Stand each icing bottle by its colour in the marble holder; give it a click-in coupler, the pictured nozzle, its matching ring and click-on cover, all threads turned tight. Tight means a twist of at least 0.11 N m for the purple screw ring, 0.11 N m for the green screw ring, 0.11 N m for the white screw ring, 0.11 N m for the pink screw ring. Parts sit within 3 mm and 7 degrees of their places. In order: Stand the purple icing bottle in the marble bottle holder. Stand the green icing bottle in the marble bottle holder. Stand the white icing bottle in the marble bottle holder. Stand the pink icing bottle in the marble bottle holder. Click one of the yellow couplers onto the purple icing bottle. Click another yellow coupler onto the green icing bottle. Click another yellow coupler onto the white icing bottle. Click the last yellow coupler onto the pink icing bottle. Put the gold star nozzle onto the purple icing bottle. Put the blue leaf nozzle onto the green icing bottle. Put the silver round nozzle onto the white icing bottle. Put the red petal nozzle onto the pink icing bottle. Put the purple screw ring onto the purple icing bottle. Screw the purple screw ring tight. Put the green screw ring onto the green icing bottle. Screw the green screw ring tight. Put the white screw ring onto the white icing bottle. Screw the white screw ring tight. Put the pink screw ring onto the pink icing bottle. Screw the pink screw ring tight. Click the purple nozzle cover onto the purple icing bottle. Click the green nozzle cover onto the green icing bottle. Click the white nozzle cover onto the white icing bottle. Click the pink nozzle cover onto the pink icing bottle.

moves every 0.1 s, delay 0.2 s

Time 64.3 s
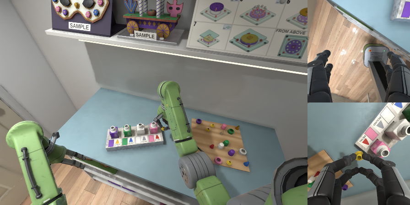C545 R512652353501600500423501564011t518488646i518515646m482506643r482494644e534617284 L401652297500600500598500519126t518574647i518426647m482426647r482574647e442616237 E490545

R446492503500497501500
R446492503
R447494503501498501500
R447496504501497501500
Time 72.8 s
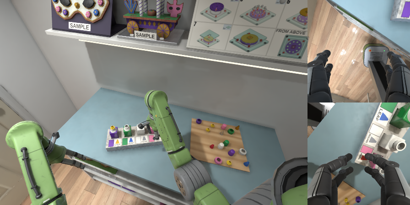C545 R503657342499600500448499585028t519478646i518522646m482522646r482478647e531622277 L401652297500600500598500519126t518574647i518426647m482426647r482574647e442616237 E490545

R554516485499512499500
R554517485499512499500
R554517485499513499500
R553516485500513499500
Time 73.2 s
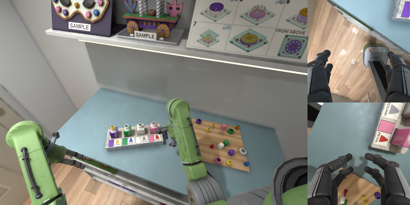C545 R526664336499600500464500593028t519478646i518522646m482522646r482478647e541629267 L401652297500600500598500519126t518574647i518426647m482426647r482574647e442616238 E490545

R553516485500512499500
R554514485499512499500
R554511485499512499500
R554508484500512499500
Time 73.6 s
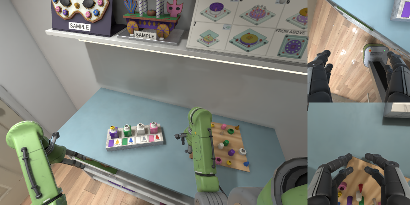C545 R545670331499600500480500598028t519478646i518522646m482522646r482478647e546634259 L401652297500600500598500519126t518574647i518426647m482426647r482574647e442616238 E490545

R555505484500512499500
R555503484500512499500
R555502485500511499500
R554502485499511499500
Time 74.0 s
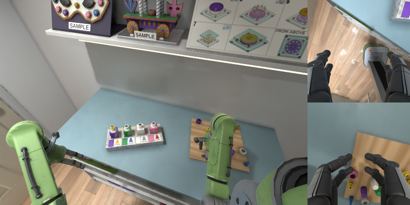C545 R572674325499600500500500600028t519478646i518522646m482522646r482478647e549636255 L401652298500600500598500519126t518574647i518426647m482426647r482574647e442616238 E490545

R553502485499511499500
R549503486500510499500
R542503488500508499500
R532503491500506499500
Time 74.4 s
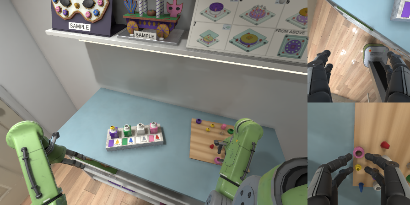C545 R594675319499600500516500599028t519478646i518522646m482522646r482478647e554636257 L401652298500600500598500519126t518574647i518426647m482426647r482574647e442616238 E490545

R522504493500504499500
R514503496
R505502498500501499500
hold
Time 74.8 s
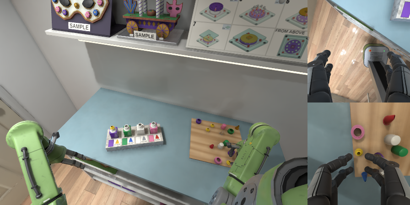C545 R606677316499600500523500597028t519478646i518522646m482522646r482478647e559637260 L401652298500600500598500519126t518574647i518426647m482426647r482574647e441616238 E490545

hold
hold
hold
hold
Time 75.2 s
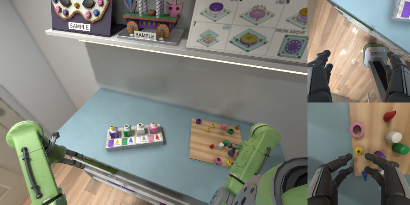C545 R608677316500600500524500597028t519478646i518522646m482522646r482478647e559637260 L401652298500600500598500519126t518574647i518426647m482426647r482574647e442616238 E490545

R498499499
hold
hold
hold
R499508499
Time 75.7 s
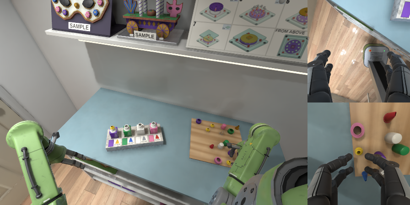C545 R607677316500600500524500597028t519478646i518522646m482522646r482478647e559637260 L401652298500600500598500519126t518574647i518426647m482426647r482574647e441616238 E490545

R499516499
R499518499
R499515499
R500508499
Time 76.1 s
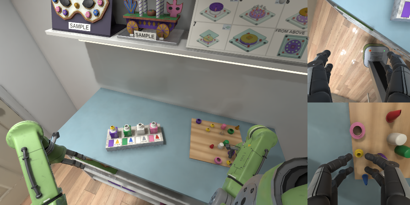C545 R607682316500600500524500597028t519478646i518522646m482522646r482478647e559639259 L401652298500600500598500519126t518574647i518426647m482426647r482574647e442616238 E490545

hold
hold
hold
Rt500504500i500496500m500496500r500505500
hold
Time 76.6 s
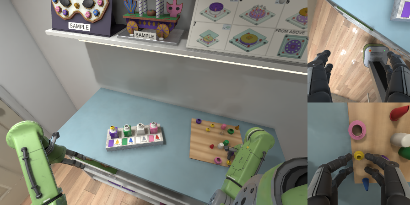C545 R607685316500600500524500597028t519478646i518522646m482522646r482478647e558640259 L401652298500600500598500519126t518574647i518426647m482426647r482574647e442616238 E490545

Rt500504500i500496500m500496500r500505500
Rt500504500i500496500m500496500r500505500
Rt500504500i500496500m500496500r500505500
Rt500504500i500496500m500496500r500505500
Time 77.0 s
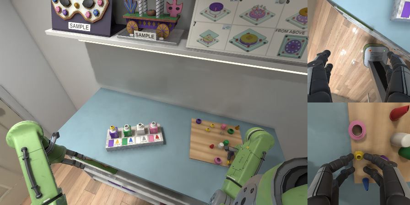C545 R607685316500600500524500597020t519482646i518518646m482518646r482483647e558640259 L401652298500600500598500519126t518574647i518426647m482426647r482574647e442616238 E490545

Rt500504500i500496500m500496500r500505500
Rt500505500i500495500m500496500
Rt500501499i500498499m500499499r500502499
Rt500504498i500493497m500495498r500506497
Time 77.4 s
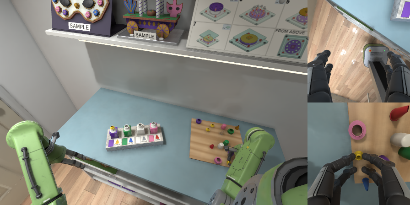C545 R607685316500600500524500597013t519486647i518515647m482513646r482489647e558640259 L401652298500600500598500519126t518574647i518426647m482426647r482574647e442616238 E490545

Rt500507496i500488495m500491496r500510495
Rt500509496i500487494m500490495r500511495
R499494499i500487495m500492497
R499485499
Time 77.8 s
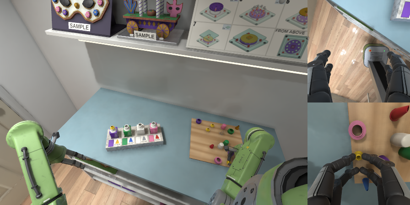C545 R607685316500600500524500597011t519487646i518514646m482508644r482495644e558640259 L401652298500600500598500519126t518574647i518426647m482426647r482574647e441616238 E490545

R492477501500498500500
R480473505500495500500
R467478510500492500500
R456486514500489500500
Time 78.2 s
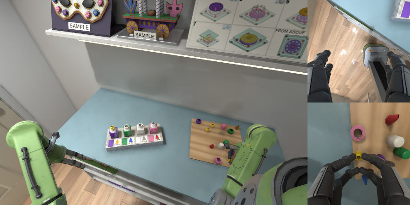C545 R604678316500600500522500598011t519487646i518514646m482507644r482495644e558639259 L401652297500600500598500519126t518574647i518426647m482426647r482574647e441616238 E490545

R450493515500487501500
R448495515500487501500
R449496516500486501500
R449496516500486501500
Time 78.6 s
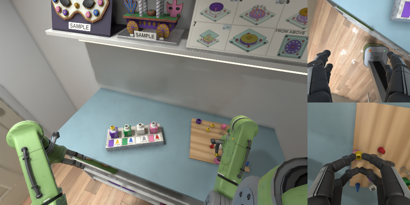C545 R585672322501600500506500600011t519487646i518514646m482507644r482495644e553636258 L401652298500600500598500519126t518574647i518426647m482426647r482574647e442616238 E490545

R449495516500486501500
R449493516501485501500
R449491515501485501500
R449489515500485501500
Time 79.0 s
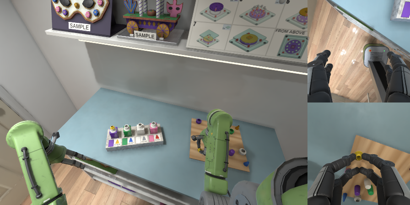C545 R563670329501600500485500599011t519487646i518514646m482507644r482495644e549635258 L401652298500600500598500519126t518574647i518426647m482426647r482574647e442616238 E490545

R449487516500485501500
R450486516500485501500
R450486516500485501500
R450487515500485501500
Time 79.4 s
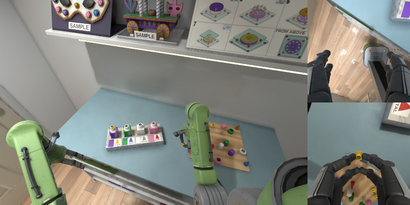C545 R541666336501600500463500593011t519487646i518514646m482507644r482495644e546632263 L401652297500600500598500519126t518574647i518426647m482426647r482574647e442616238 E490545

R450487515501485501500
R451486515501486501500
R450486516500486501500
R450486516500485501500
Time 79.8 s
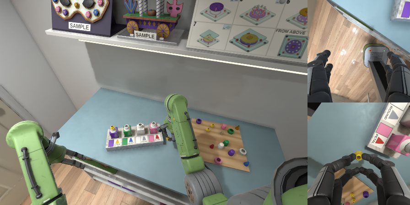C545 R519660342501600500443501582011t519487646i518514646m482507644r482495644e540626272 L401652297500600500598500519126t518574647i518426647m482426647r482574647e442616238 E490545

R451487515501485501500
R450487515501486501500
R450487516501486501500
R451487516500486501500
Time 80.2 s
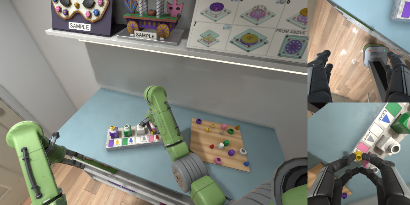C545 R498655349501600500427501568011t519487646i518514646m482507644r482495644e530620282 L401652297500600500598500519126t518574647i518426647m482426647r482574647e442616237 E490545

R452489516500487501500
R452491516501487501500
R457495514501489501500
R465500511501491501500
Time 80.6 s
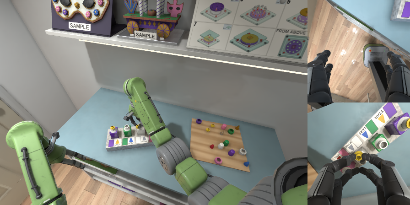C545 R479651355501600499416501554011t519487646i518514646m482507644r482495644e517613293 L401652297500600500598500519126t518574647i518426647m482426647r482574647e442616237 E490545

R475505508501493501500
R485509505501496501500
R494509503501498501500
hold
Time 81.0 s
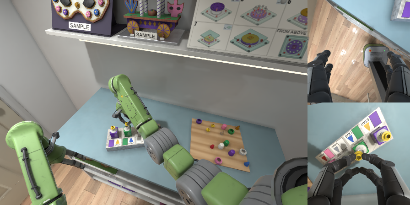C545 R461651359501600499409501541011t519487646i518514646m482507644r482495644e506608299 L402652297500600500598500519126t518574647i518426647m482426647r482574647e443616237 E490545

hold
hold
Rt500508497i500486494
hold
